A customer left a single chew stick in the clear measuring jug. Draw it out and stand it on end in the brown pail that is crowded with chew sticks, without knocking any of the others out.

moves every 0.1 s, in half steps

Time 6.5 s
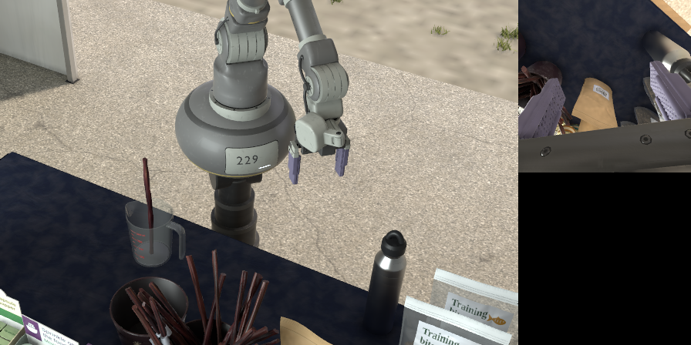C538 R541751565500600500596500529094e514650633

hold
R487500505502496501500
R464502513505490503500
R434506525508480508500
R410508534511474510500
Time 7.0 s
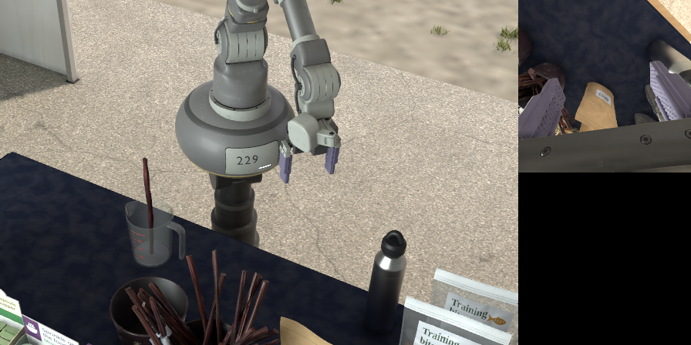C538 R535752568497600503593502536094e512650634

R393510542514468513500
R384510545514466513500
R380510546516464514500
R380510546516464514500
R380510546516464514500
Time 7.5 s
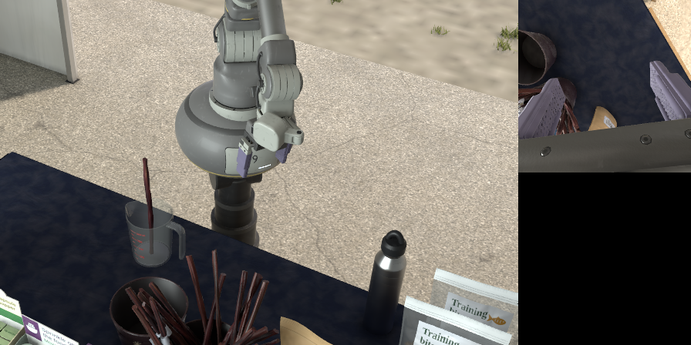C538 R510754577486598512580505560094e506647638

R377510544514464515500
R377510544514464515500
R377510544516464514500
R379508544517464516500
R377508544517464516500
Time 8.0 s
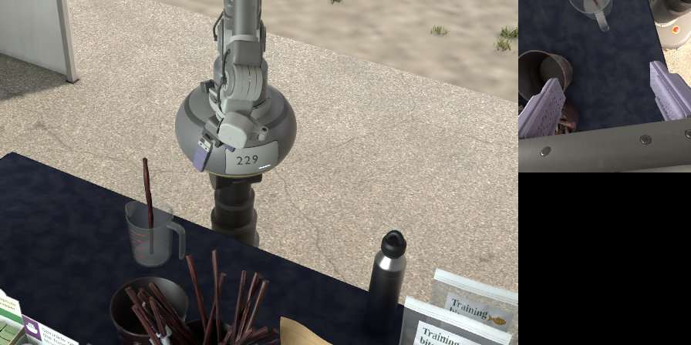C538 R483756587472594517561504580094e500646641

R381508541514466515500
R386508540514468513500
R401508534511472512500
R418506527509476512500
R445504518506484509500
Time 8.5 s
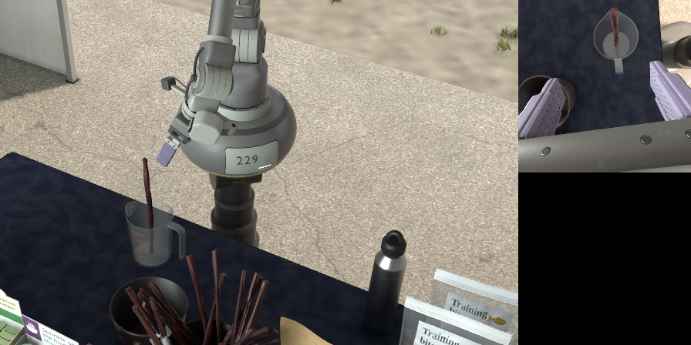C538 R461758595460590518541500591094e496645643

R471500509
R490500503502496501500
hold
hold
R499500502500500500490
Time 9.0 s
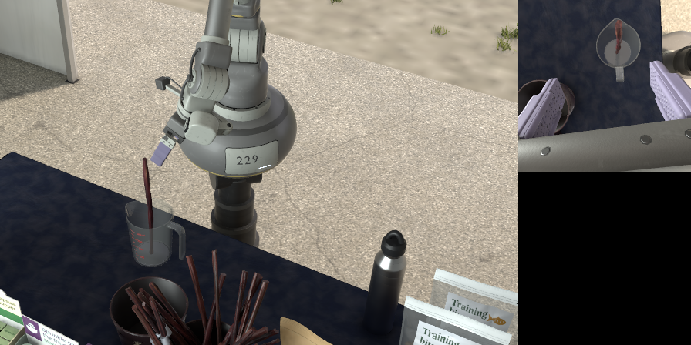C538 R459758596458589518539499592094e496645642

R488506511497496497500
R473514524496492491481
R456524538494486485500
R444532548495482481478
R441534551493478481500
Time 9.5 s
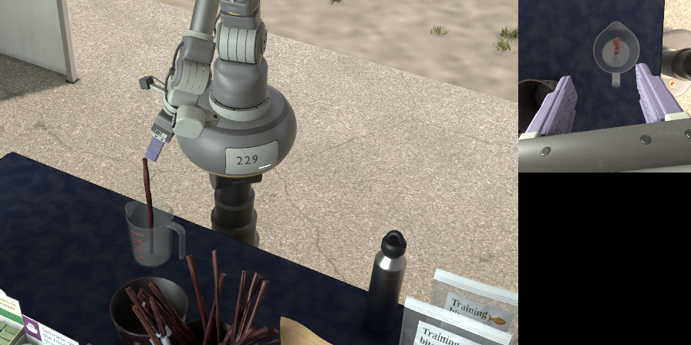C538 R451763602465593512531499595066e493644646

R443532550493478481491
R451528544494482483500
R460522535496486486500
R476512521498492492500
hold
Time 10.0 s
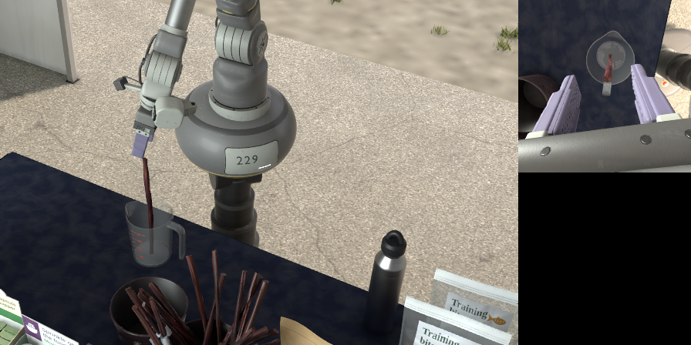C538 R442768610474597505519500598057e486644649

R499500502
hold
hold
R500522500500500500494
R500546500499500498487
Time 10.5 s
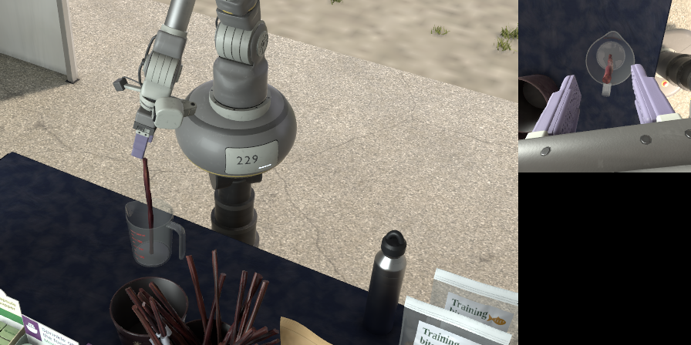C538 R443770610474597505519500598057e486644649

R500572500
R500582500500500500481
R501576502
R502560501500500500500
R500534500
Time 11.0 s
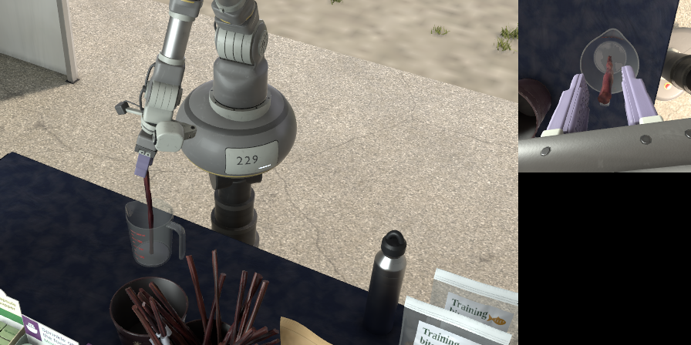C538 R443785610475597505519500598038e482651634

hold
hold
R501500502500500500462
hold
hold
hold
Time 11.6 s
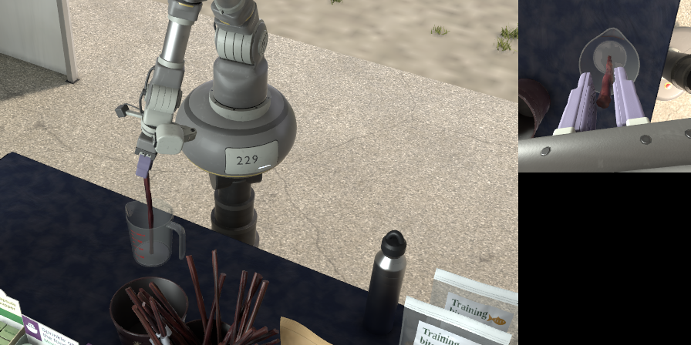C538 R442786610475597505519500598013e481652632

hold
hold
R500494500
R500474500
R500446500
R500414500500494500500
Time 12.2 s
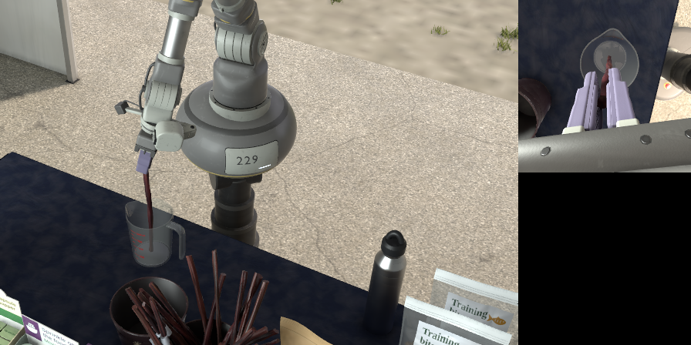C538 R442783610475597505519500598012e482650636

R500390500500490500500
R500376500500486500500
R499370498500484500500
R499368498500482500500
R501366496500482500500
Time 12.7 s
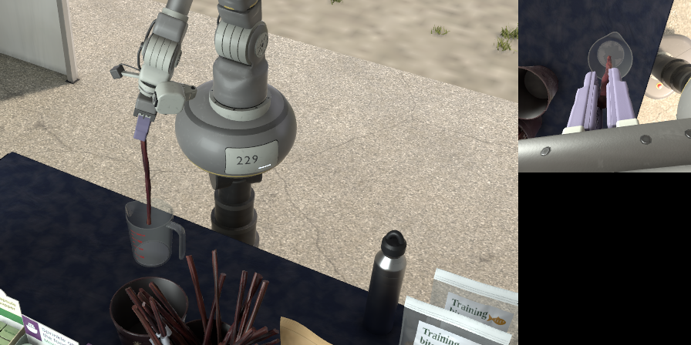C538 R442757610474597502509500600012e490641659

R502368493500482500500
R505368486499482498500
R509372471499482496500
R513378455497482497500
R518390433497480497500
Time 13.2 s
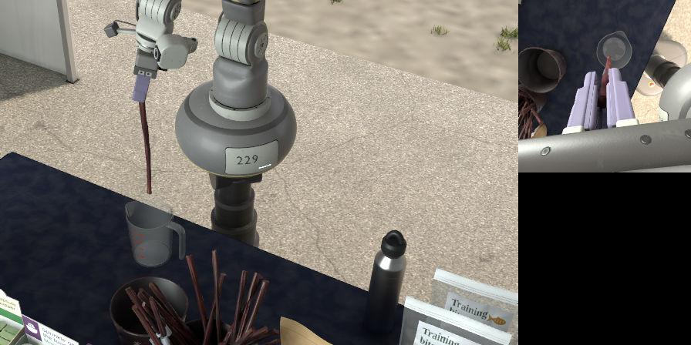C538 R444729606476597498496501600012e498638674

R524402417497480497500
R530418399497480497500
R532436386495482497500
R537454379495482497500
R537470373495482497500
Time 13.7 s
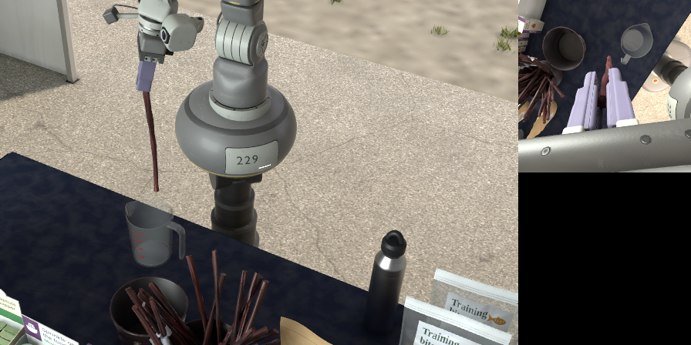C538 R450711585479597492482504598012e495639666

R539480370495480497500
R538486368493480498500
R540486368493480498500
R539488370493482498500
R540488374493482498500
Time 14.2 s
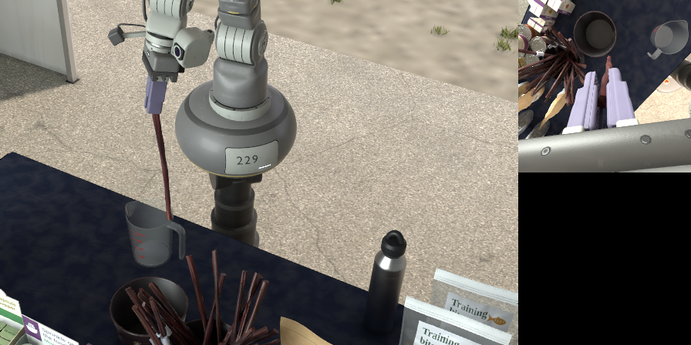C538 R458707557482598487468507595012e490644646

R535490381493484498500
R531492397493486498500
R524494419496488499500
R516498450
R507498478
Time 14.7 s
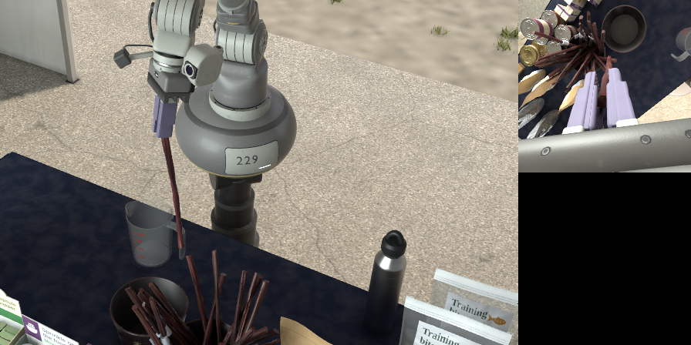C538 R464705536485597482459510591012e488652630

hold
hold
hold
R485518489498500499500
R470538479495500497500
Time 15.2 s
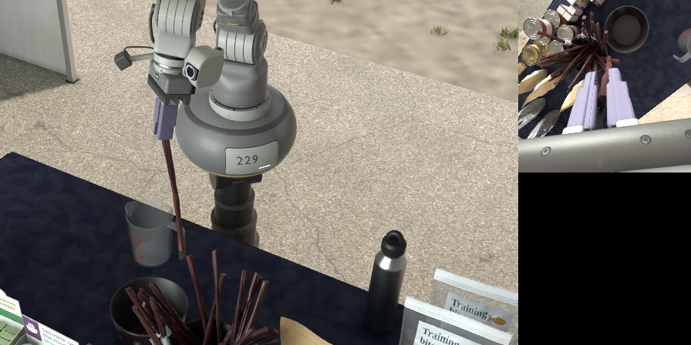C538 R464706535485597481459511590012e487652630

R456568466492500494500
R456590458488500493500
R470608458488500493500
R486618462486500493500
R503624470
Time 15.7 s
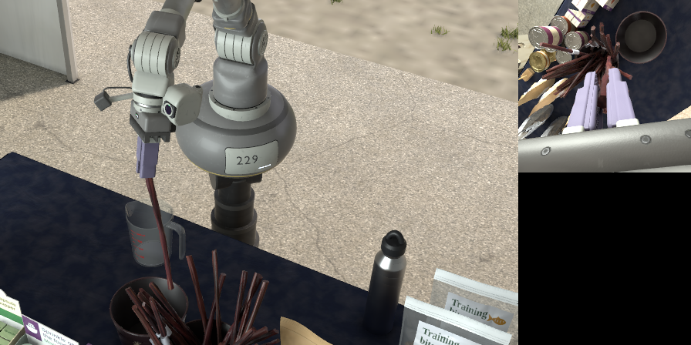C538 R456725527490596474460520589012e482657624

R512624476
R518618481
R520612480
R516602483
R514592484
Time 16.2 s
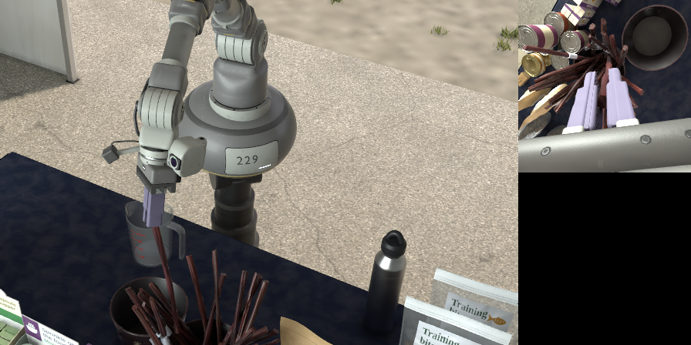C538 R459751522491596472460522589012e480664616

R513584486
R513578488
R512570489
R512564489
R510560489
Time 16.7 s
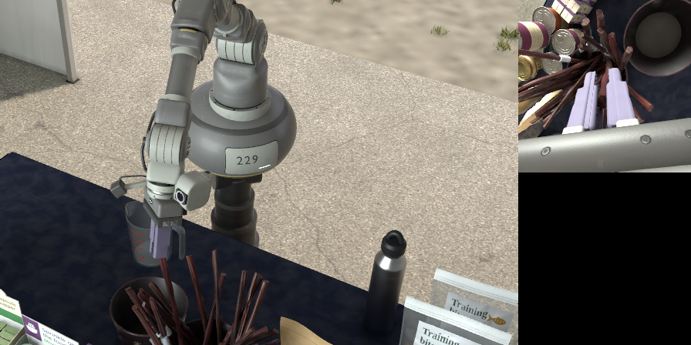C538 R461768519491596472460522589012e480671609

R510556491
R508552492
R508548492
R506546492
R506544492
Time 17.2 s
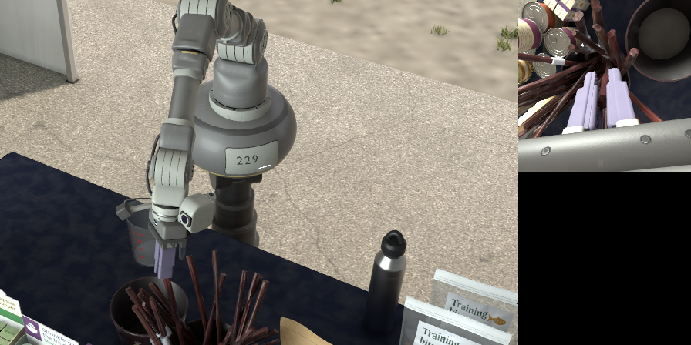C538 R463780517491596472460522589012e480678604

R507540494
R507538496
R505530497
R503524497
R501512498
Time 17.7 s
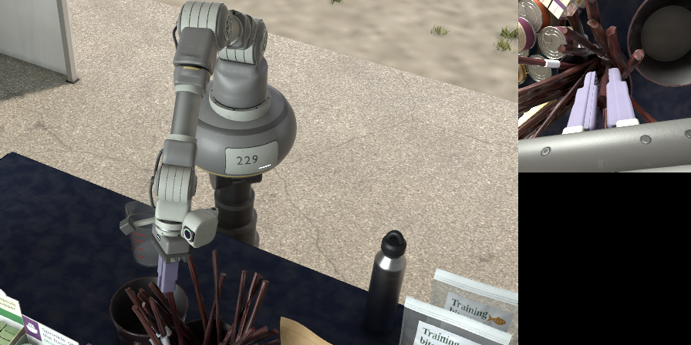C538 R464787516491596472460522589012e481682601

hold
hold
R501500502500502500516
hold
hold
R500500500
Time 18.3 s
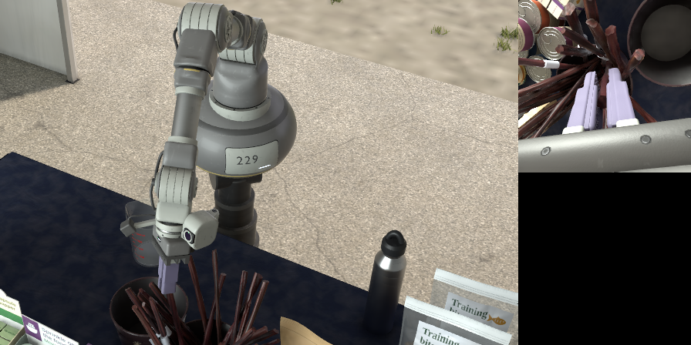C538 R465788516491596472460522589018e481683600

hold
hold
R500496500
R497476505
R492452508500498500530
R488420516
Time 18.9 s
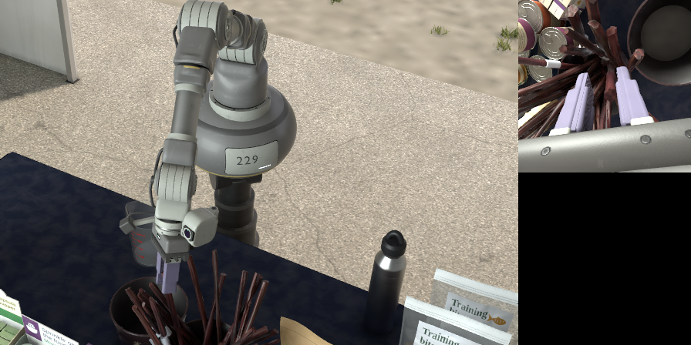C538 R464785516491596472460522589028e481681602

R484400519500500500540
R485390521499500498540
R485392521500500500540
R486408518500500500540
R489428513502500499532
